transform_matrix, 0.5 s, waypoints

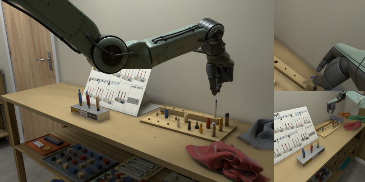R 818 45 151, 4 3 -100, 89 45 5, 5, tips 20 39 149, 21 74 150, 8 52 90, -13 48 80. Camera 134 -702 414, 41 88 -26, 90 -43 -4
matrix: -0.452 0.891 0.041 0.818 0.892 0.451 0.032 0.045 0.010 0.051 -0.999 0.151; gripper: 0.005; thumb: 0.020 0.039 0.149; index: 0.021 0.074 0.150; middle: 0.008 0.052 0.090; ring: -0.013 0.048 0.080

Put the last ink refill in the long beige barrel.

matrix: -0.451 0.891 0.052 0.822 0.892 0.451 0.023 0.044 -0.003 0.057 -0.998 0.145; thumb: 0.019 0.038 0.149; middle: 0.008 0.052 0.089
